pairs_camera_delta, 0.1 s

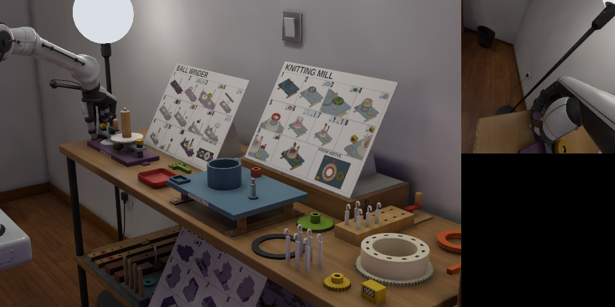R -479 -69 2341, 2 96 29, 8 -29 95, 16, tips 21 48 176, 34 85 178, 8 85 177, -15 61 79, -31 59 72. Base. Camera 638, -2 -95 -30

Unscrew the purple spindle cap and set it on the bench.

position x=+0 y=+0 z=+0 grip=-15 thumb thumb_x=+5 thumb_y=+30 thumb_z=-11 index index_x=-4 index_y=-19 index_z=-7 middle middle_x=+0 middle_y=-13 middle_z=-5 ring ring_x=+0 ring_y=+0 ring_z=+0 little little_x=+1 little_y=+0 little_z=+0 | base forward=+0 left=+0 turn_left=+0.0
